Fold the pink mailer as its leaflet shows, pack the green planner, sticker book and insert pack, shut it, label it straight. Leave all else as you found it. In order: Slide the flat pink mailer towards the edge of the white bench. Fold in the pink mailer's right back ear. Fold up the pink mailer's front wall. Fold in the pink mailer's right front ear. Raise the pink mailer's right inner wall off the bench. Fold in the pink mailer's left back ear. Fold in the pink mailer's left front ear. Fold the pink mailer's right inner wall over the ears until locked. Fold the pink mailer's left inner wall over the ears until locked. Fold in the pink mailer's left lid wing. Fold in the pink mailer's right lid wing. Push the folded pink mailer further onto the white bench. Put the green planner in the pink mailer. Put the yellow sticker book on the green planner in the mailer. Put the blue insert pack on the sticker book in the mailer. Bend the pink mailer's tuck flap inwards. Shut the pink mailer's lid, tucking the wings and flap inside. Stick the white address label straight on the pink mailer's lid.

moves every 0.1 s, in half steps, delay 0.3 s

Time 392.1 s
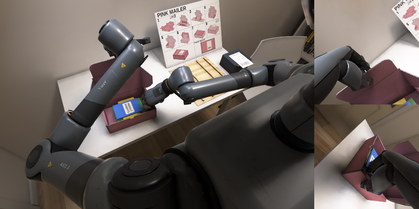C554 R494664370485593534408500460003t516536623i524555625m506556624r487556622e611614371 L463611387494599513537514408007t517465624i525441625m506442625r487460567e436605285

Lt500499499i500502499m500501499
Lt501492497i500504498m500503498r500500498
Lt502485494i499507497m500506496r500500497
Lt502482493i499509496m500508496
Lr500500497
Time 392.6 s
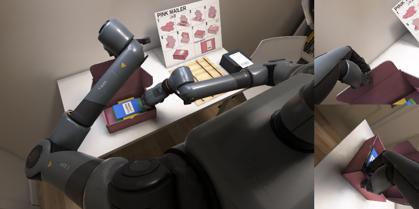C554 R494664370485593534408500460003t516536624i524555625m506556624r487556622e611614371 L463611387494599513537514408000t517463624i524446625m506446625r487460567e436605285

L501500497503500501500i499509496r500500497
L504500489516500506500r500500497
L507502482528498510500r500500497
L509504476533500512500r500500497
L509506476534500513500
L508508479535500515500r500499497e502524440
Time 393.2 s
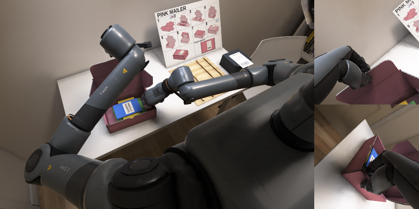C554 R494664370485593534408500460003t516536624i524555625m506556624r487556622e611614371 L463611386491598520537522410000t517461623i524447624m506447624r487460562e436607283

L507510482534500513500e505522441
L507514482534500513500
L506518480534500513500i499511496m500509495r500499499
L506520480534498513500
L505522482532498514500
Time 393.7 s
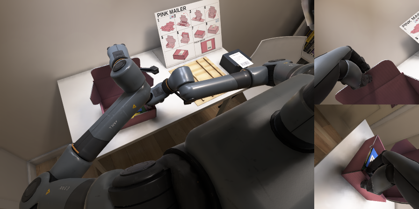C554 R494664370485593534408500460003t516536624i524555625m506556624r487556622e611614371 L466612381480584550532554422000t517460623i524446625m506446625r487459557e437614267

L503526486532500514500t502486495r500499499e526526449
L502530488534500513500e526522454
L502534488534500513500e526520460
L500536491532500512500e522516471
L499538494532500512500e514512483
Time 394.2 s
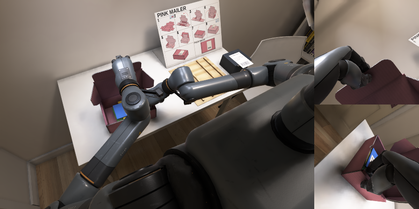C554 R494664370485593534408500460003t516536624i524555625m506556624r487556622e611614371 L468614376470560574523580444000t517459622i524444625m506445625r486457556e443622252

L498540494532500514500t502489496i499514495m500512494e509508496
L498540496532500514500e503504507
L498534496531500511500
L497522499518500507500
L496512502505500502500
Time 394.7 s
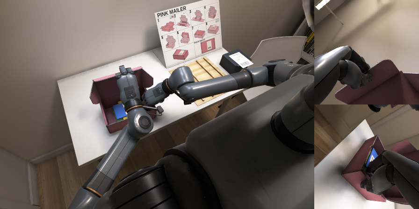C554 R494664370485593534408500460003t516536624i524555625m506556624r487556622e611614371 L469619373464529588511596473000t517459622i524445625m506445625r486457556e448625245

Lt502486495i499511495m500510495
hold
Rt506532485i498480491m500492497 Lt501489496i499508496m500507496
L496510502497498497500t500496499i500503499m500503499
L496518500494498496500t500501500i500500501m500499500
L496522500492498497500t500502500i500499500m500499500
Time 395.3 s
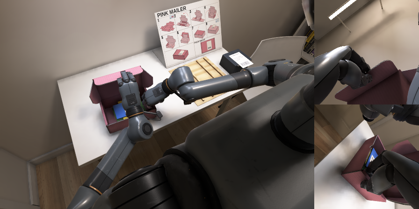C554 R494664370485593534408500460003t516536624i524555625m506556624r487556622e611614371 L469622373463517591506599484000t517460623i524446625m506446624r486457556e448626247

L495524498492500497500t500502500i500499500m500499500
L497526497492500497500t500503500i500498499m500499499
L497526499492498497500t500506500i501493500m500495499r500501502
L497524499492498497500t500512501i501490499m500489499r500501505
L496526502492500497500t500514501i501485499m500486499r500501505
